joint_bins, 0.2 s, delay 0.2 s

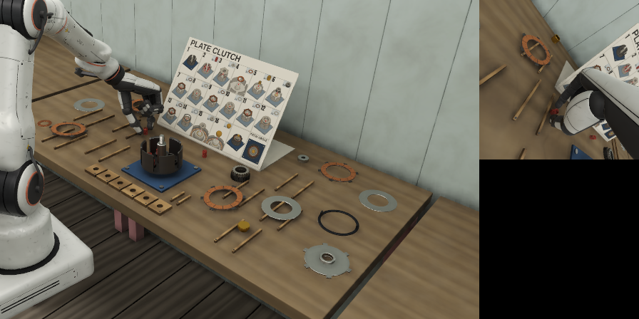R joints -36 14 112 -65 44 52, 591 242 28, 4 -28 -96, 99 11 1, 8, tips 21 45 177, 22 87 178, 9 62 106, -14 57 94, -31 56 85. Torso joints 391. Base. Camera -289 -957 802, 64 57 -51, 70 -71 7

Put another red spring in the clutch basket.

128 128 128 128 128 128 0 128 128 128 128 127 128 128 128 128 128 128 128 128 128 128 128 128 128 128
